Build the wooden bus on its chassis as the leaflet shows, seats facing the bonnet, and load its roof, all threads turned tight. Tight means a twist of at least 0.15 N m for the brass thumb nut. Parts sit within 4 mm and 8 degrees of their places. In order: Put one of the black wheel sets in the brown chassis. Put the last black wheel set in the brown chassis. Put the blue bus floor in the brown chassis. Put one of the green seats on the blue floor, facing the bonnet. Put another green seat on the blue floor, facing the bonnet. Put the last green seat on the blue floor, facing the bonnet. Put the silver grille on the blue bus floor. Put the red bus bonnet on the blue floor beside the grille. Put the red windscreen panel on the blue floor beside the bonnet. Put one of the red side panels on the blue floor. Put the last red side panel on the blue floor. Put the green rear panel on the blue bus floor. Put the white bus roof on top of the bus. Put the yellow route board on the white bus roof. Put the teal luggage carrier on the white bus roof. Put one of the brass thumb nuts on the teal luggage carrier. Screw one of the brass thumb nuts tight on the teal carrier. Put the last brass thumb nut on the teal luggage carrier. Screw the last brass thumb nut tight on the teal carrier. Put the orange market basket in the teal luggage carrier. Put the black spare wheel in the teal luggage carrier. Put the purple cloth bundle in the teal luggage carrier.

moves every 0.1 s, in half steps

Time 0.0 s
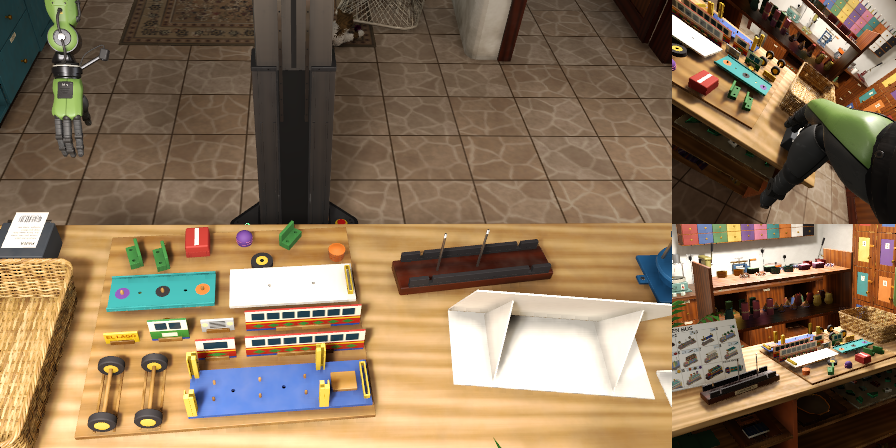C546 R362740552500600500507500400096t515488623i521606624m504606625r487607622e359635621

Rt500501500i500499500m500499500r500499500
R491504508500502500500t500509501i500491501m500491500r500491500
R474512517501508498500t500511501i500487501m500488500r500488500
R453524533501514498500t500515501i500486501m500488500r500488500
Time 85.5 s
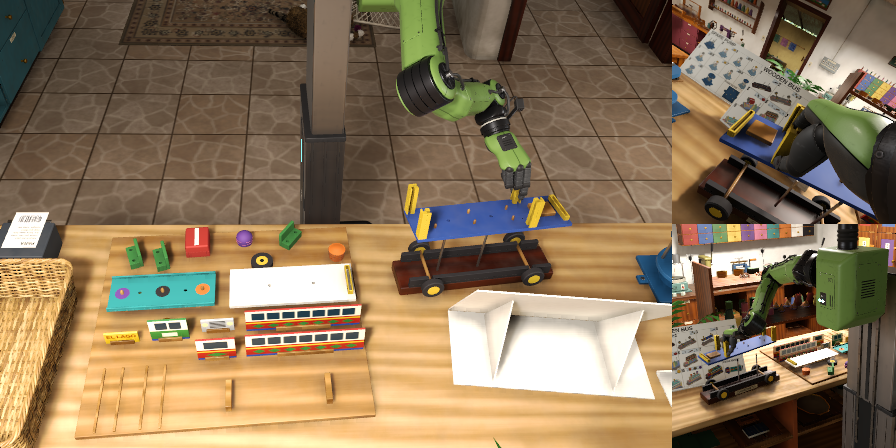C546 R616738513522594475522470407005t514533624i515561625m507545562r490543556e550667505

R511530502513508498500
R504510501
hold
hold
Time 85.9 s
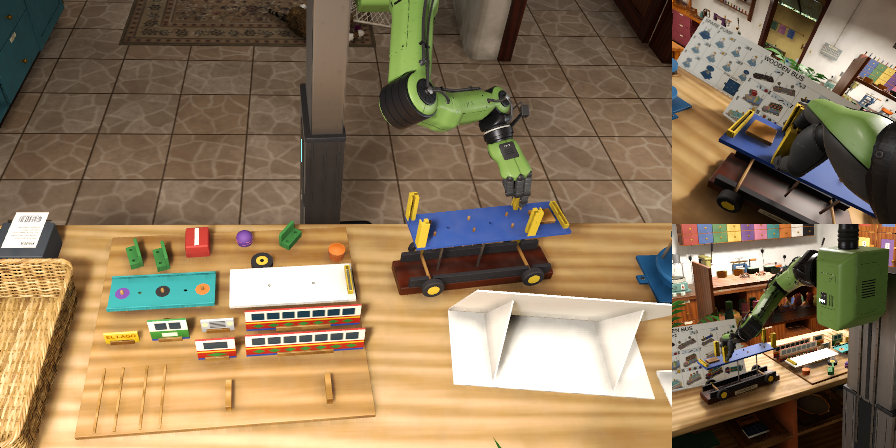C546 R617743513523595480519475405005t514533624i515561625m507545562r490543556e546675508

hold
Rt499513496
R499498502
R499500502500504500500
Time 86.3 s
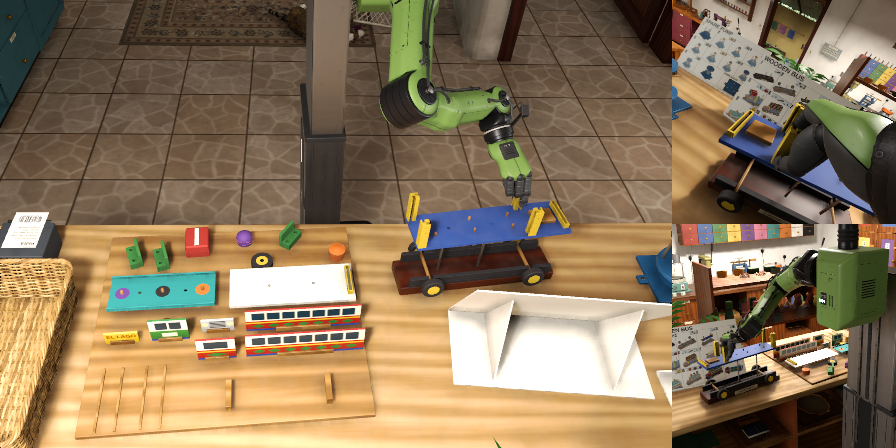C546 R617743513523595480519475405005t514533624i516561625m507545562r490543556e546675508

R499500502500506500500
hold
R499498502
hold
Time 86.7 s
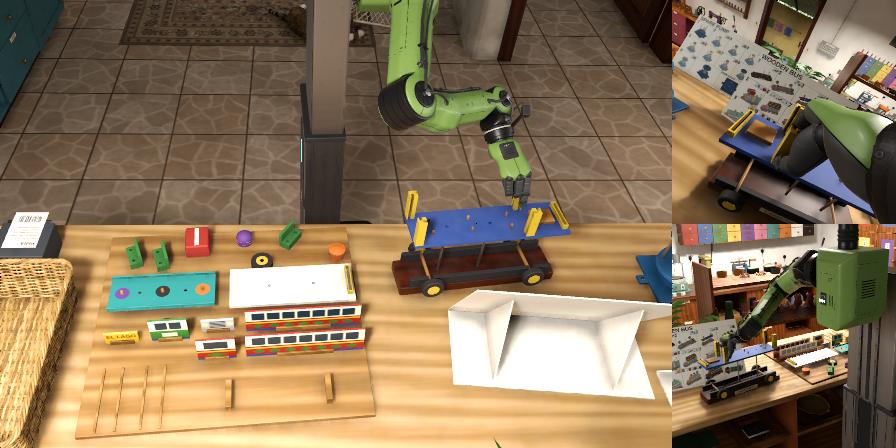C546 R617743514523595480516476404005t514533624i516561625m507545562r490543556e545677508

hold
hold
hold
Rt500513496i502487496
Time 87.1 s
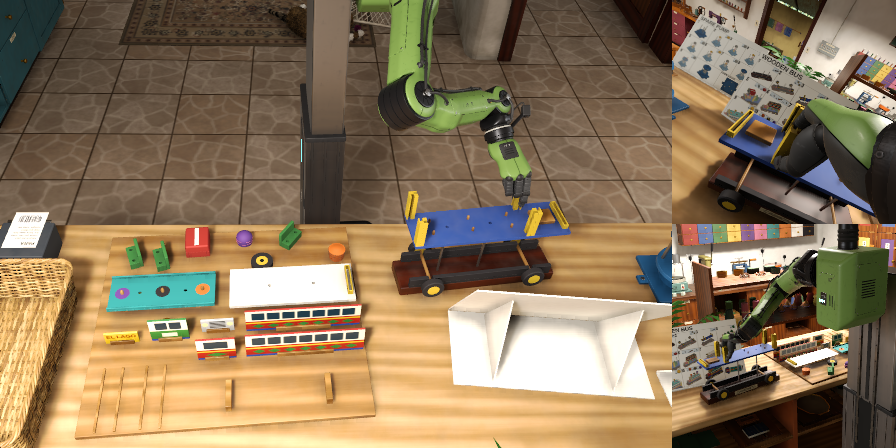C546 R617743514523595480516476404005t514533624i516561625m507545562r490543556e545677508

R502498501
hold
hold
R499498502
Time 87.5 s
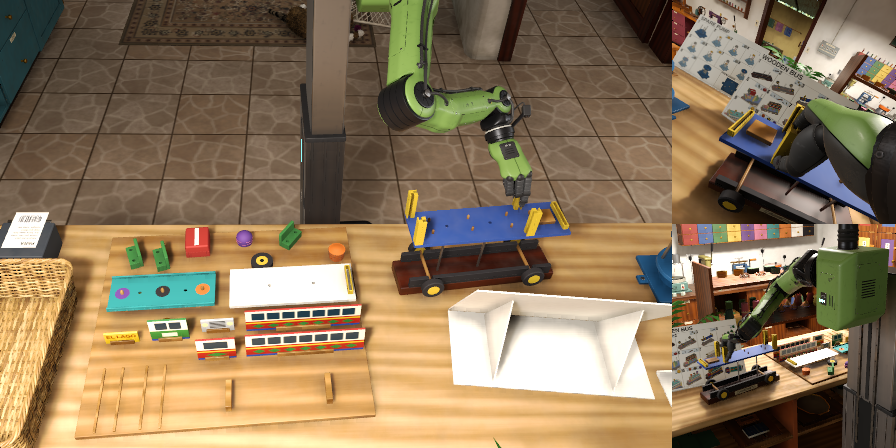C546 R617743514523595480516476404005t515533624i515561625m507545562r490543556e545678509

hold
R497496500497496503500
R497496500497494503500
hold
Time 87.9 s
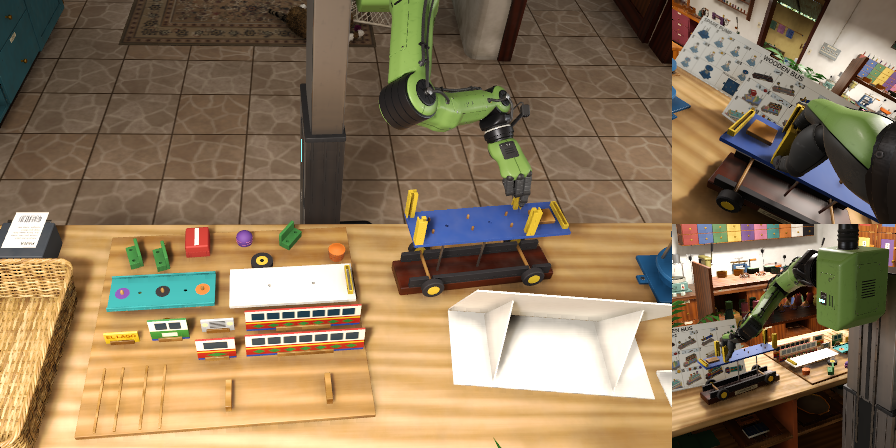C546 R617742514522595479518475405005t515533624i515561625m507545562r490543556e546676508

R499498502499498502500
hold
hold
hold
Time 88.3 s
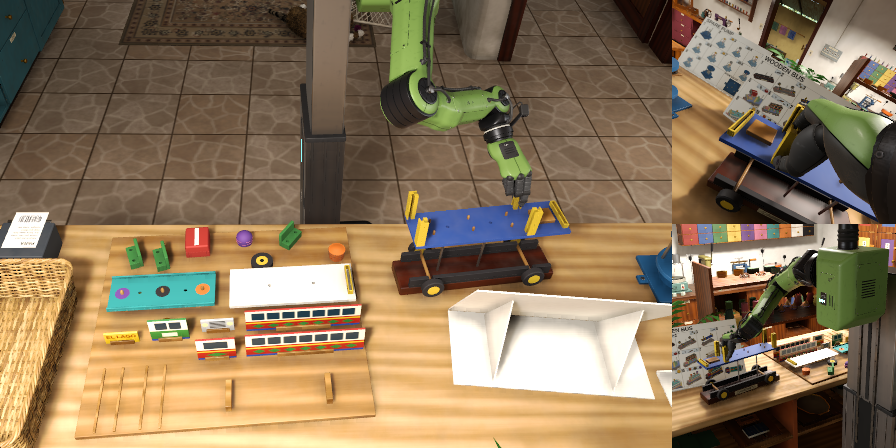C546 R617742514522595479519475405005t515533624i515561625m507545562r490543556e546675507

R500498500499498502500
hold
hold
hold
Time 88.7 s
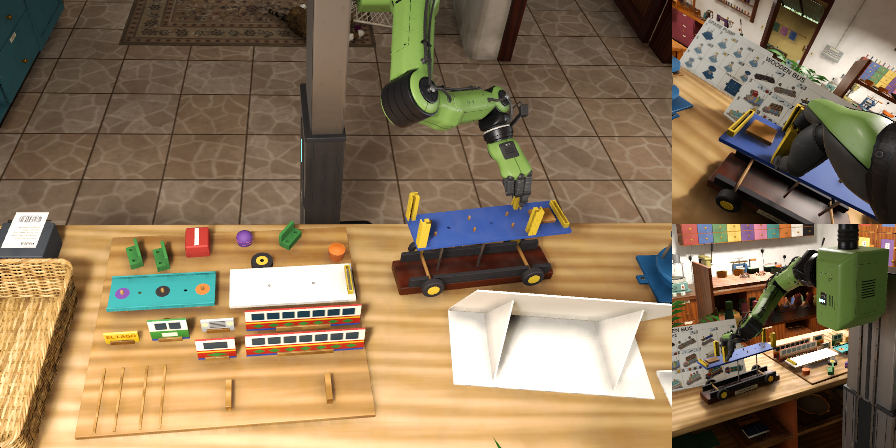C546 R617742514522595479520475405005t515533624i515561625m507545562r490543556e546674507

R499498502500502500500
hold
hold
R500502500
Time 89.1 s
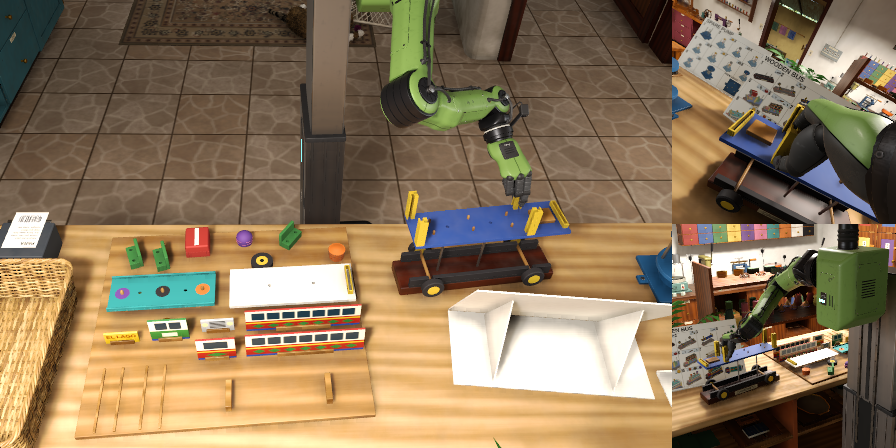C546 R617742514523595480519475405005t515533624i515561625m507545562r490543556e546675507

R500514500e500516500
R499526502e501528498
R499528502e501532498
R500516503e500520500
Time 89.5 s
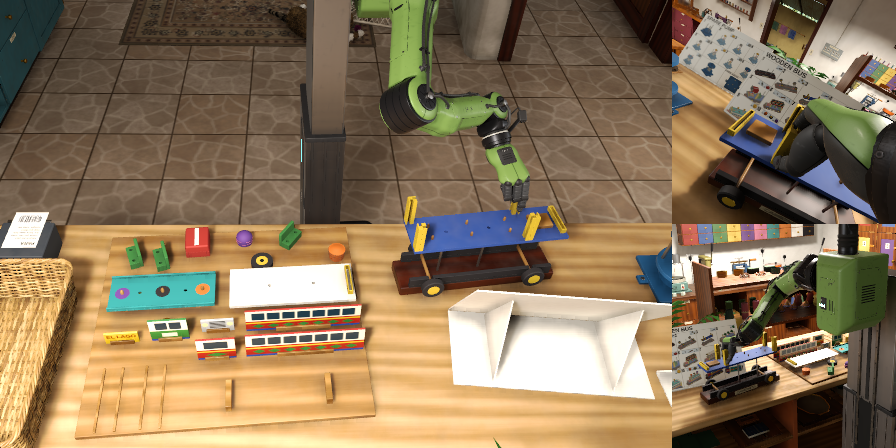C546 R617746514523595480519475405005t515533624i515561625m507545562r490543556e546679507

hold
R499498502
hold
hold
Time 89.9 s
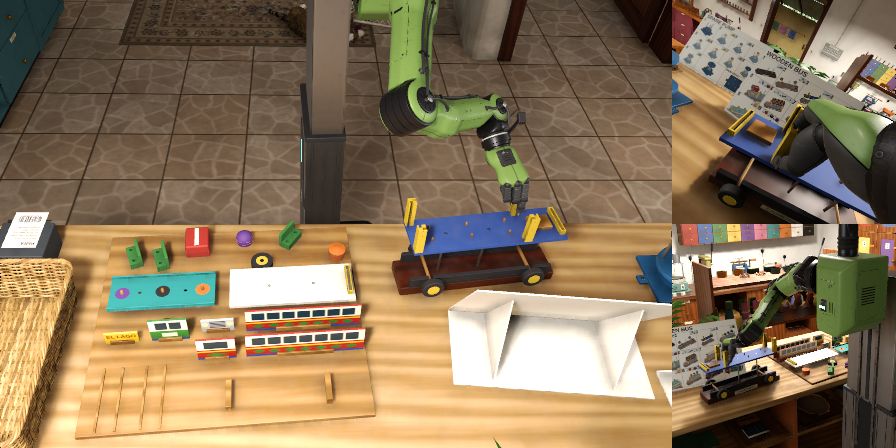C546 R617748514523595480519475405005t515533624i515561625m507545562r490543556e546680507

hold
R500504500
R500510500e500512500
R499514502e501516498
Re501514498
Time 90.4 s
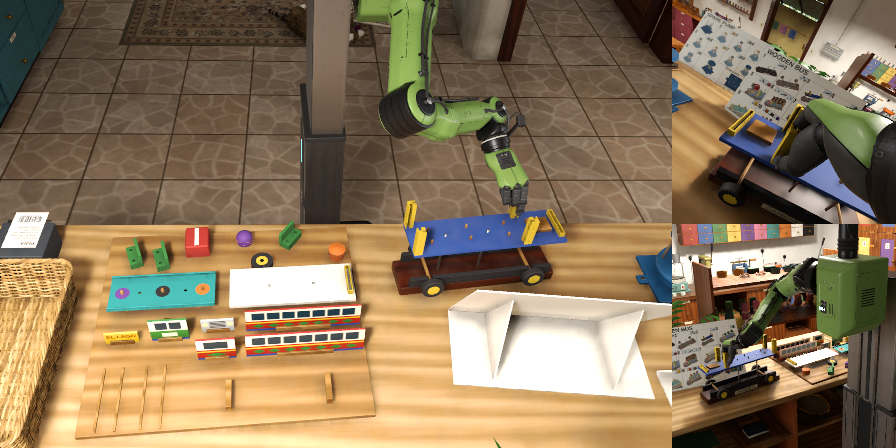C546 R617750514523595480519475405005t515533624i515561625m507545562r490543556e546682507

hold
hold
hold
hold
R500500500
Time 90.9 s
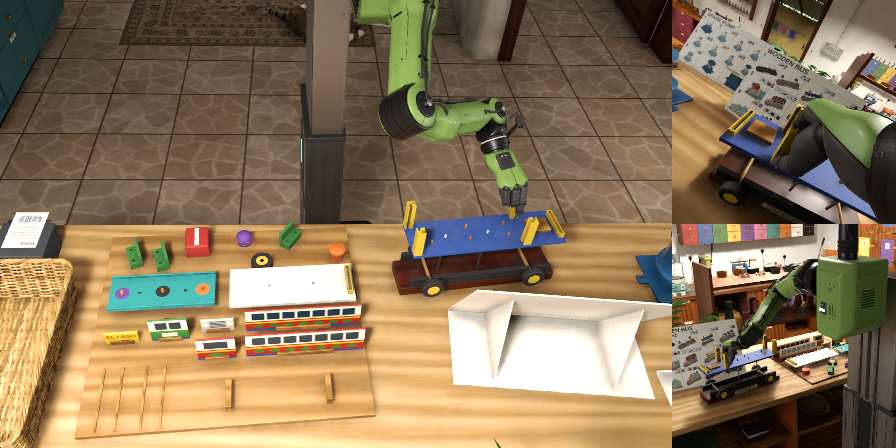C546 R617750514523595480519475405005t515533624i515561625m507545562r490543556e546682507

hold
hold
R499500502
R499502502
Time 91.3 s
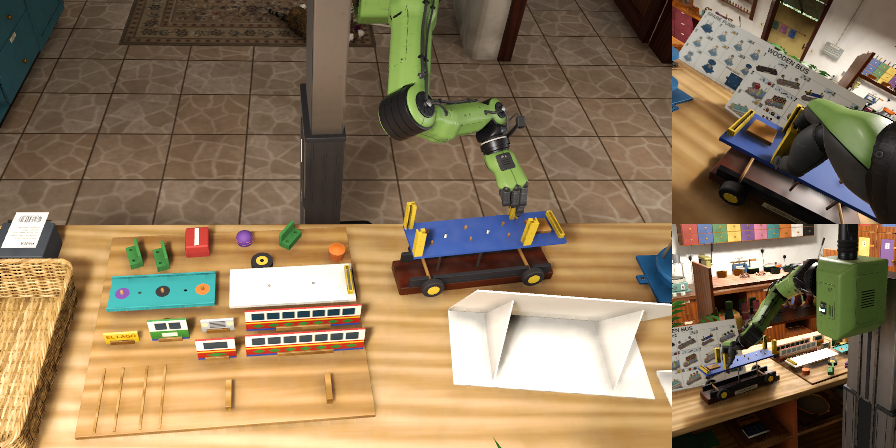C546 R617750514523595480519475405005t515533624i515561625m507545562r490543556e546682507

Re501506498
R500502500
R502504501
R500504503e501506498
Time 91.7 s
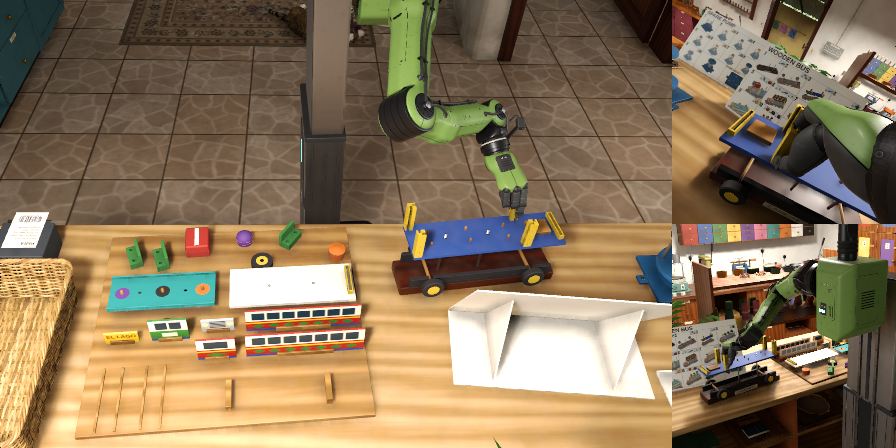C546 R617751514522595480519476405005t515533624i515561625m507545562r490543556e546683507

R499504502
R499504502
R500504500e500506500
R499506502e501508498
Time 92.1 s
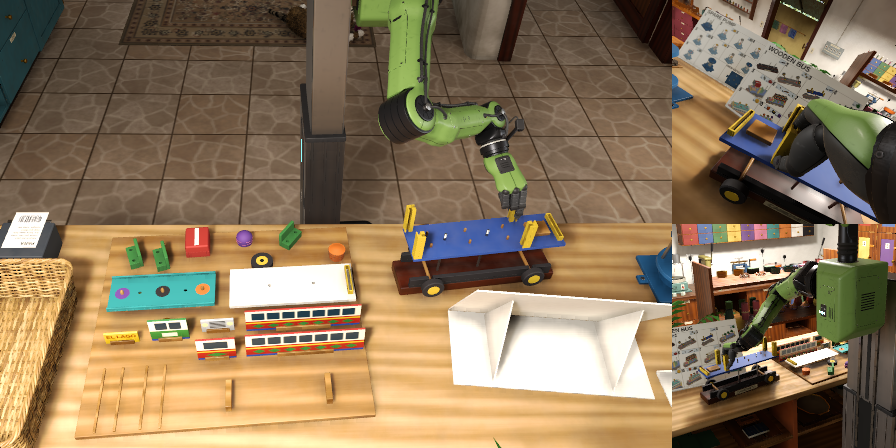C546 R617753513523595480519475405005t515533624i515561625m507545562r490543556e546685507

R499506502e501510498
R499506502e500510500
R500506500e500510500
R500508500e500510500
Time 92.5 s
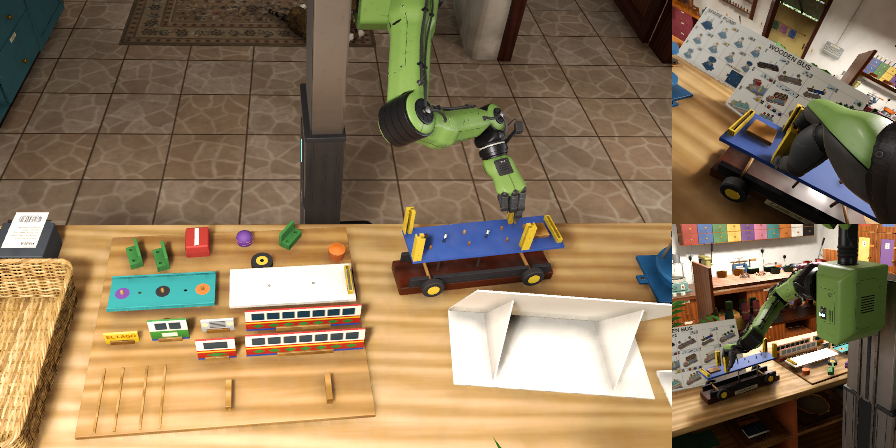C546 R617754513523595480519475405005t515533624i515561625m507545562r490543556e546686507

R500508500e500510500
R499508502e500512500
R499508502e500512500
R499508502e500512500
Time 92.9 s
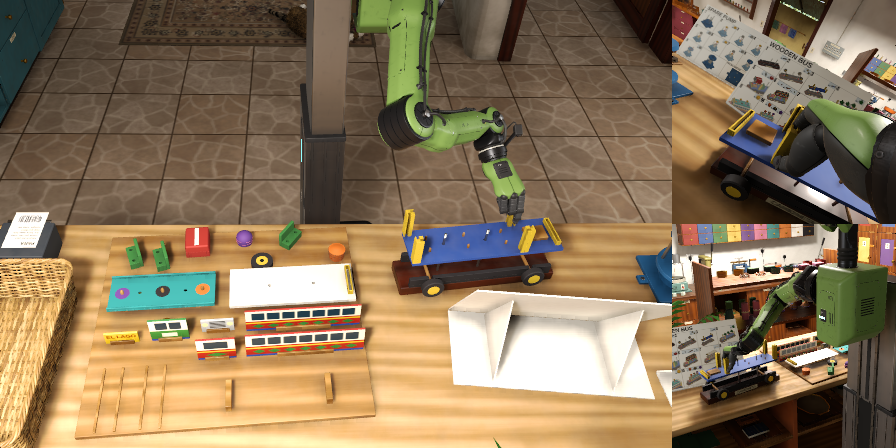C546 R617756514523595480519475405005t515533624i515561625m507545562r490543556e546688507

R499508502e500512500
R499508502e500512500
R502508501e500512500
R502510501e500512500
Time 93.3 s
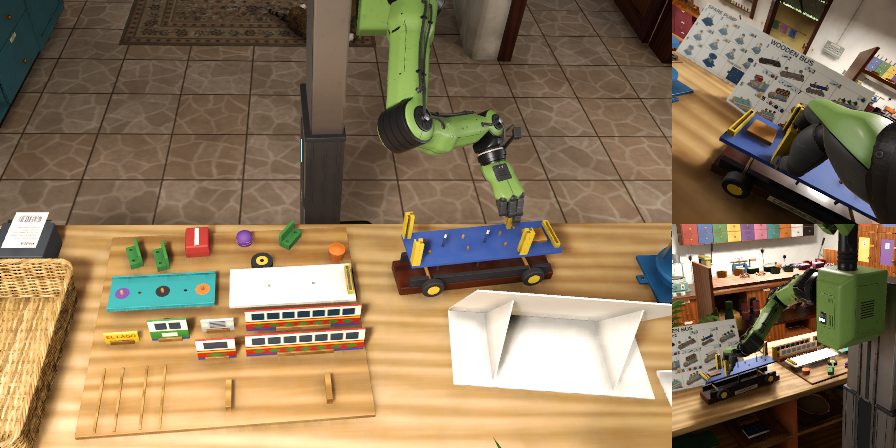C546 R617759514523595480520475405005t515533624i515561625m507545562r490543556e546691507

R500510500e500514500
R499510502e500512500
R499510502e500512500
R499510502e500512500
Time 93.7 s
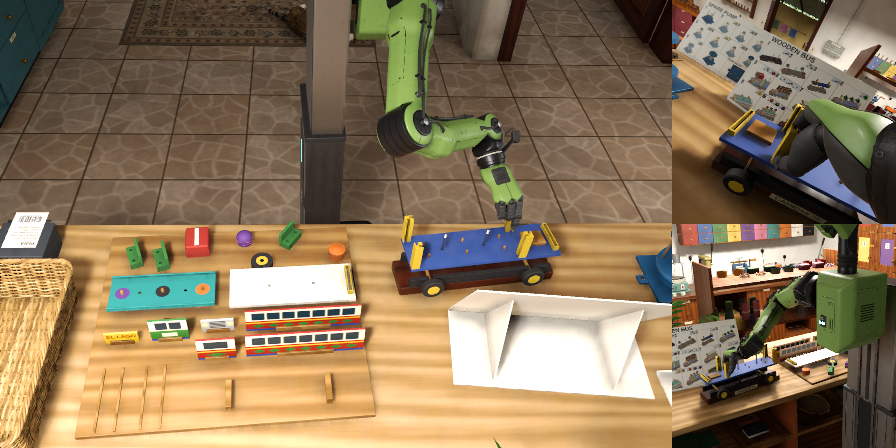C546 R617761514523595480519475405005t515533624i515561625m507545562r490543556e546693507

R500508500e500512500
R500508500e500510500
R499510502e500512500
R499510502e500512500
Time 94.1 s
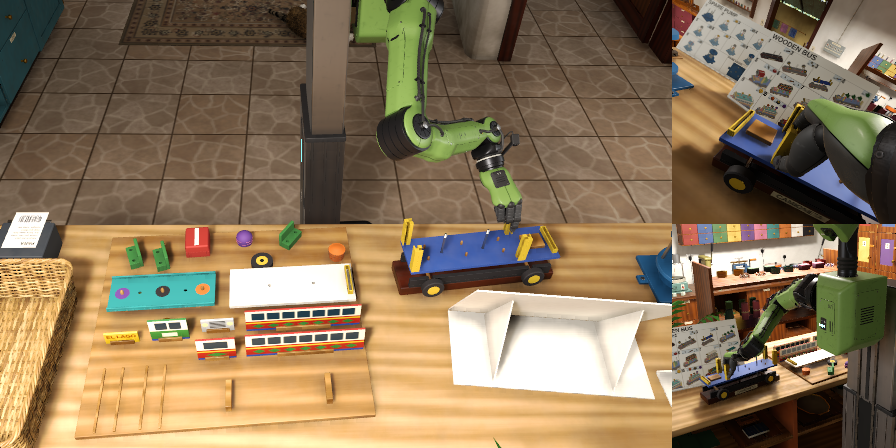C546 R617764514523595480519475405005t515533624i515561625m507545562r490543556e546695507

R499508502e500512500
R500508500e500512500
R500508500e501512498
R499508502e500512500
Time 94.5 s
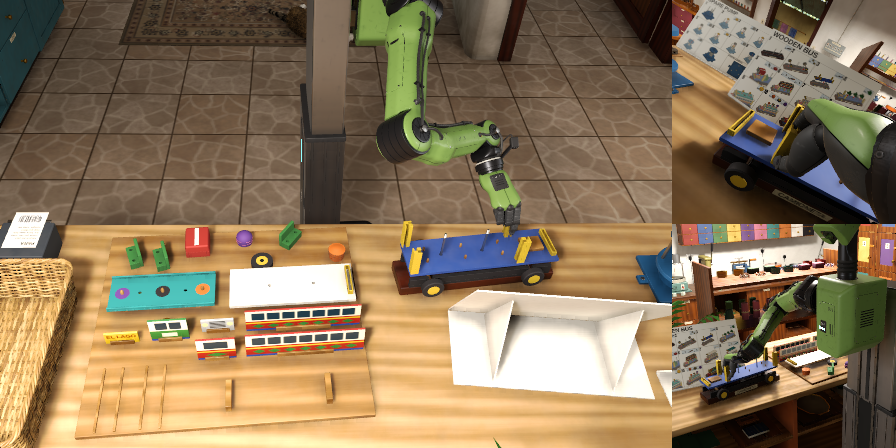C546 R617765513523595480519475405005t515533624i515561625m507545562r490543556e546698507

R499508502e500512500
R499508502e500512500
R500508500e500510500
R500506500e501510498
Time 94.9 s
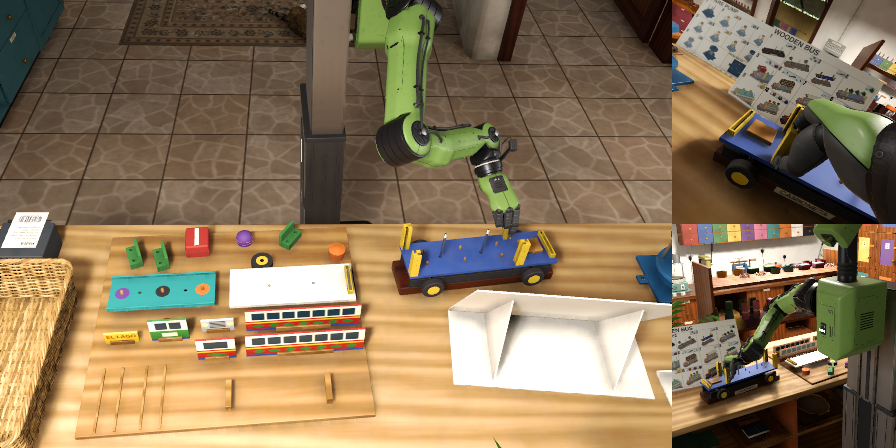C546 R617768513523595480519475405005t515533624i515561625m507545562r490543556e546700507

R500506500e500510500
R499506502e500510500
R499506502e500510500
R499504502e500508500
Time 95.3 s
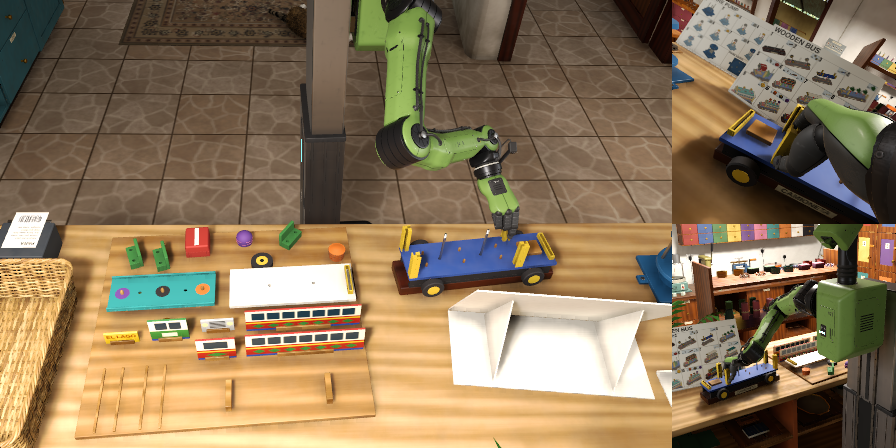C546 R617769514523595480519475405005t515533624i515561625m507545562r490543556e546701507

R500504500e500508500
R502504501e500508500
R499504502e500508500
R499502502e500506500
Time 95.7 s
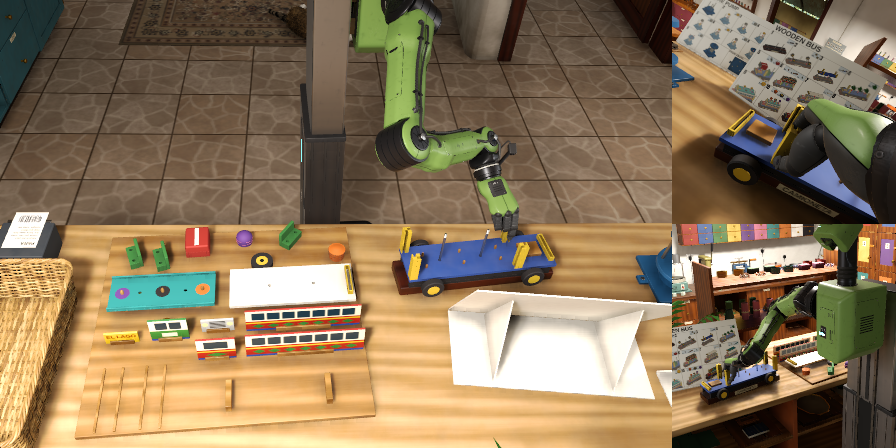C546 R617770514523595480519475405005t515533624i515561625m507545562r490543556e546703507

R500502500e500504500
R500502500e500504500
R499502502e500504500
hold
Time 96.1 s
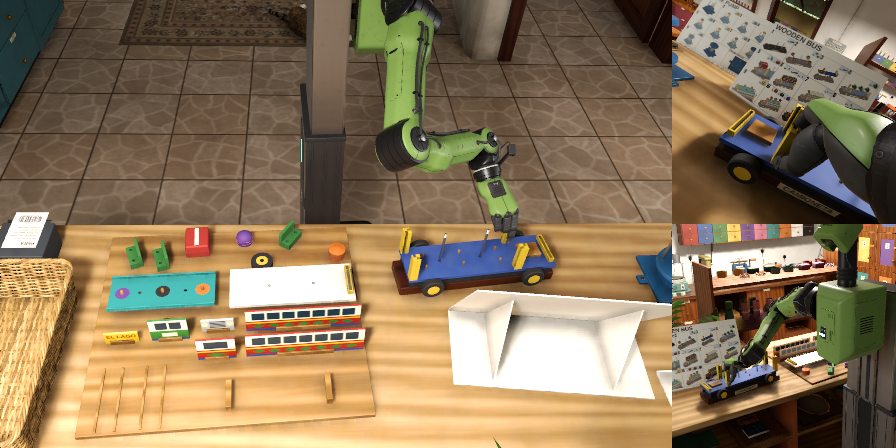C546 R617771514523595480519475405005t515533624i515561625m507545562r490543556e546703507

hold
R500500500
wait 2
R500500500500500500500t499508498i501492498
Rt500501500i500499500
Rt500499500i500501500
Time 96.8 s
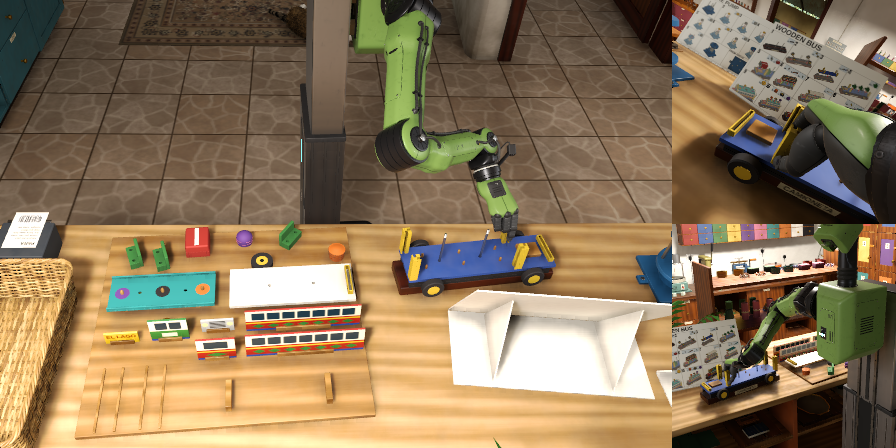C546 R617771514523595480519475405007t515532624i515562626m507545562r490543556e546703507

Rt500497500i500502500
Rt500496500i500503500
Rt500494500i500506500m500500502r500499502
Rt500493500i500507500r500499505
Rm500499509r500497506
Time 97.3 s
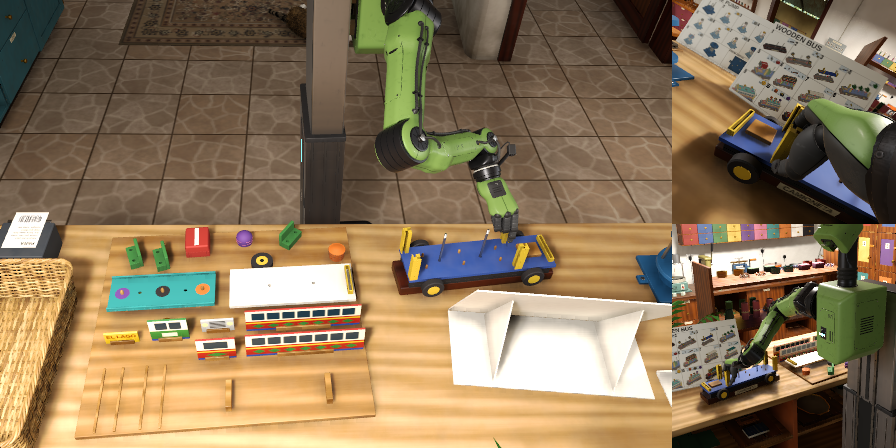C546 R617771514523595480519475405015t515526624i515568626m507545564r490542558e546703507

Rm500499507r500498507
Rm499500511
Rm499500509r500500504
Rm499501508
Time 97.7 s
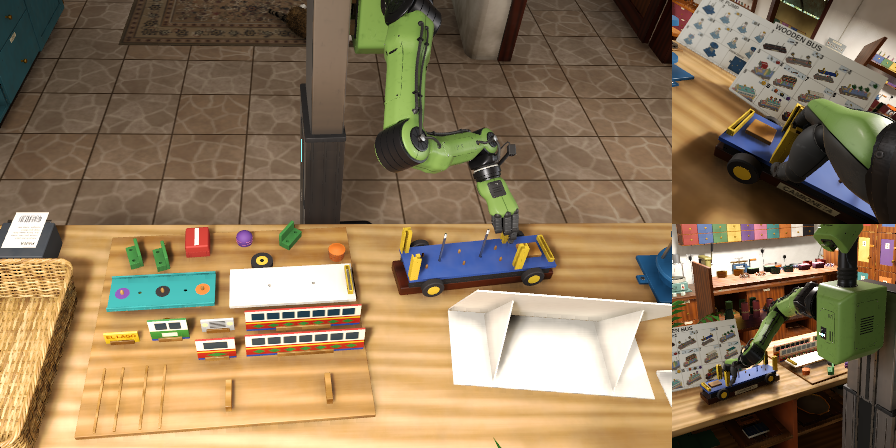C546 R617771514523595480519475405019t515523624i515571626m506543575r490540565e546703507

Rm500501505
Rm500501504
Rm500501502
R502498501m500501500
